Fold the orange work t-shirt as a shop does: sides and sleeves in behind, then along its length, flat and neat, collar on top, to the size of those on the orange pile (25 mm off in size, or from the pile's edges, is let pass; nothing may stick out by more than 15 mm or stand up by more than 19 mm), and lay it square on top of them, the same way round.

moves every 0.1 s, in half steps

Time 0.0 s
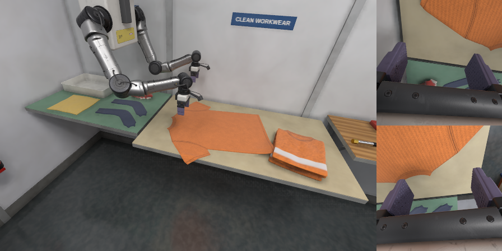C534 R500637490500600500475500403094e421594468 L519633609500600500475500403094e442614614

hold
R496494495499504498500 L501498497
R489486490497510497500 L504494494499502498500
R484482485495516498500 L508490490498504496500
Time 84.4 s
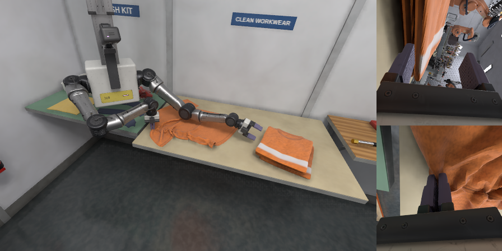C534 R448685508500600500598500521004e386648455 L618666478585523453521403489072e507666537

L462488500510506513468
L459490492513508518500
L457490493514508520500
L455492492514508522500e499504503
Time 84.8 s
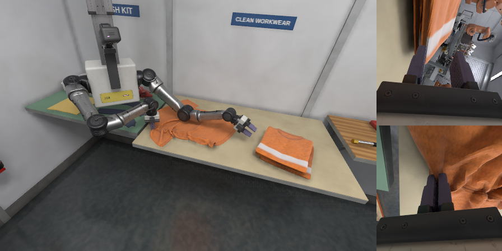C534 R448685508500600500598500521004e386648455 L608664478578540452533408478040e504670538

L453490493515508524500
L449488495515508524500
L446486492518508525500
L443486491519510527500
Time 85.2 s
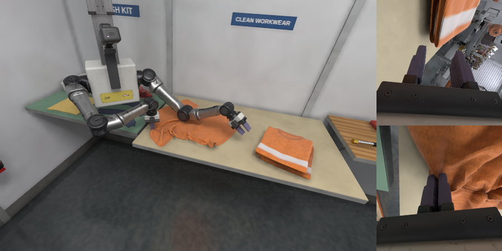C534 R448685508500600500598500521004e386648455 L596661476566559454547419464040e504670538

L443486491517510527500
L444488493518512525500
L448492493521518521500
L453498493520522515500
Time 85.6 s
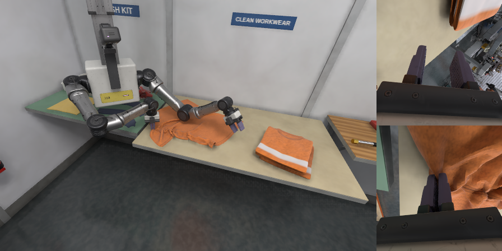C534 R448685508500600500598500521004e386648455 L585659475552574457555433451040e504667535

L459502492520526511500
L462504493521530508500
L463504495521530508500
L463504495521530508500
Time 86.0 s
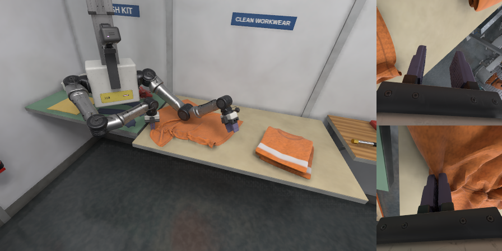C534 R448685508500600500598500521004e386648455 L575660474536585460545447428040e505666534

L463504497520530506500
L463504497520530506500
L463504497519530507500
L463504497519528507500
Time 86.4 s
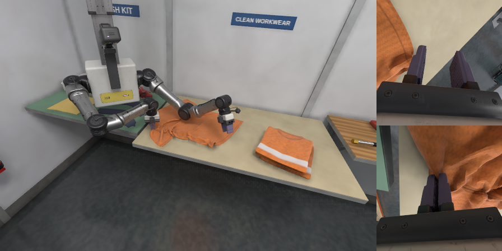C534 R448685508500600500598500521004e386648455 L567661473523591467529461413040e506664534

L463504497519528507500
L465504496519528507500
L467504495519526507500
L468502497519524507500e505488497
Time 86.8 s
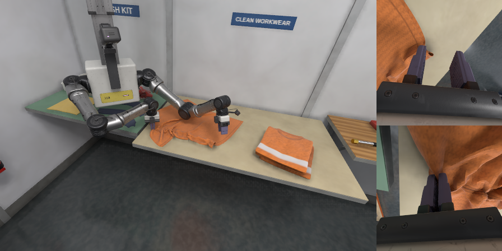C534 R448685508500600500598500521004e386648455 L560662472513596477511475404040e506662532

L468502497518524505500e517482514
L471502498516524506500e529474529
L474502501516522506500e533466533
L476502500513520505500e528468527
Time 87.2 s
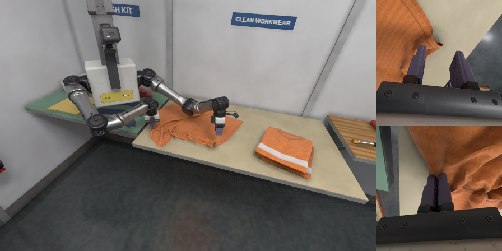C534 R449685508500600500598500521004e386648455 L553662472506599488495488401040e511657537

L477502497511520506500e522470519
L477502497511520506500e517472514
L479500498511518504500e515472509
L482500499511514504500e511474506
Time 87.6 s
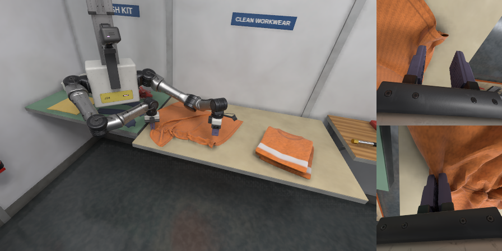C534 R448685508500600500598500521004e386648455 L548662471502600496481496402040e515651540

L482502499511514504500e509478505
L487502500508510503500e506484504
hold
hold
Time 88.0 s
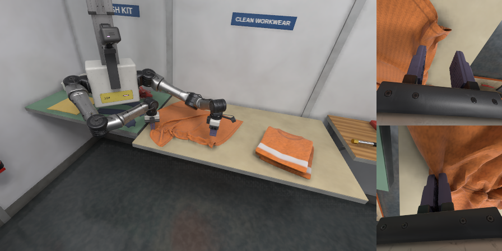C534 R448685508500600500598500521004e386648455 L546663471500600500475500403040e517647541

hold
hold
Re498494501 L500502500e499496503
R500502500e498490501 Le498492505
Re496486502 Le498486505
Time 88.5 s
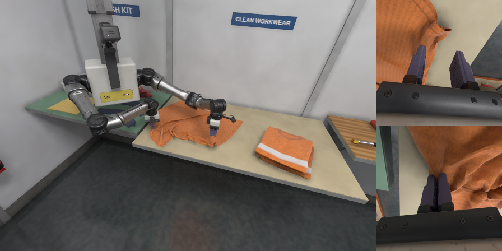C534 R449685508500600500598500521004e386646456 L546663471500600500476500403040e517646541

Re495486503 Le497484508
Re495482504 Le497480508
Re495482504 Le497480508
R500500500e495482504 L500500500e496480506
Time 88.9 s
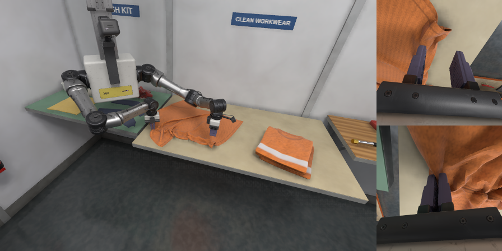C534 R448685508500600500598500521004e385643456 L546663471500600500476500403040e516642543

Re495484504 Le496482506
Re495484504 L500498500e495484504
R500498500 Le497488503
hold
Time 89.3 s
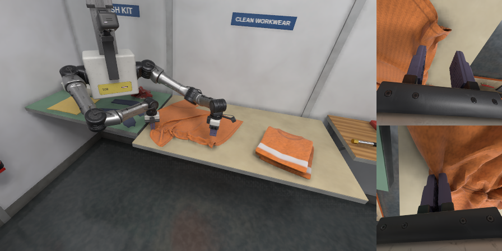C534 R449685508500600500598500521004e384639457 L546663471500600500475500403040e515638544

hold
hold
hold
hold
L499506498500508500490
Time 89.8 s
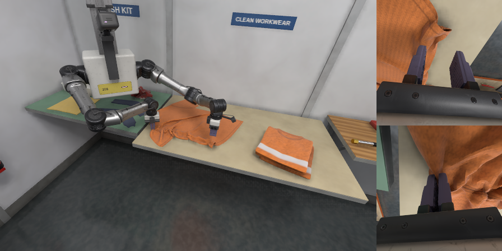C534 R448685508500600500598500521004e384639457 L546663471500600500476500403040e515638544

L499512498500514500500
L499518498500518500500
L501520497500522500500
L501524497500524500500
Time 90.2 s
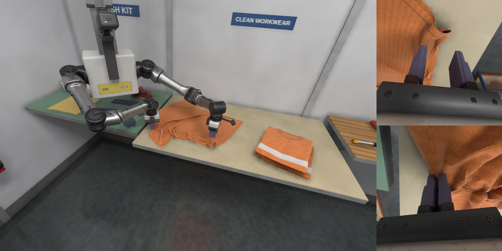C534 R448685508500600500598500521004e384639457 L546666471500600500463500407033e515639544

L500526496500526500500
L500528496500528500500
L500528496500530500500
L500528496500530500500
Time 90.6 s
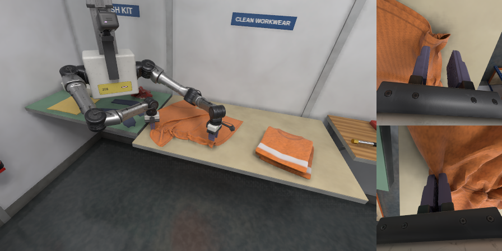C534 R448685508500600500598500521004e384639457 L546672470500600500444500417030e514640544

L501528497500528500500
L501528497498528501500
L500528496500526500500
L498534496499520498500
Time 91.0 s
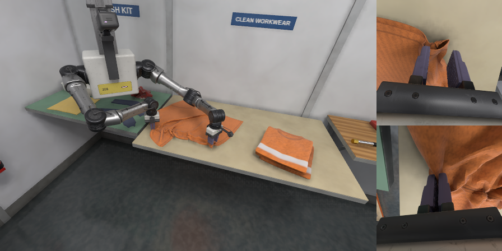C534 R448685508500600500598500521004e384639457 L546679469500600500428500431030e514642543

L499540498499512498500
L500544500500506500500
L500540500
L500524500
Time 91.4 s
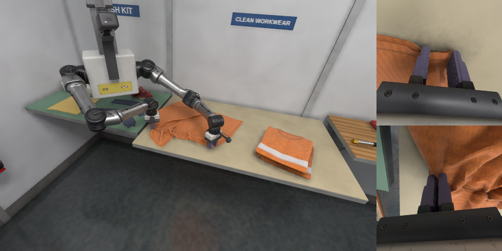C534 R448685508500600500598500521004e384639457 L546688469500600500424500436030e512645543

hold
hold
hold
L498504501500500500490
L500504500500500500490
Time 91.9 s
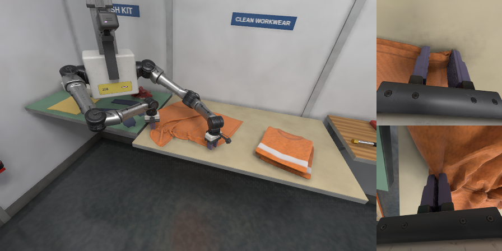C534 R449685508500600500598500521004e384639457 L546688469500600500423500436030e512645543

L500504500500500500490
hold
L498504501498500501490
L496506502498500501490
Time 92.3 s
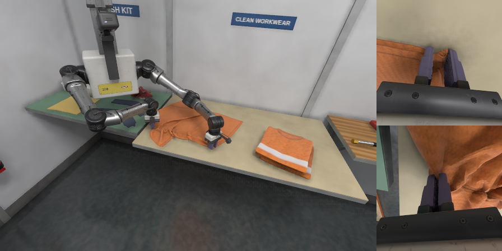C534 R449685508500600500598500521004e384639457 L547688469500600500423500436021e512645543

L498506501500498500490
L497504499501498502491
L496504500501500502495
L496506500498500501495
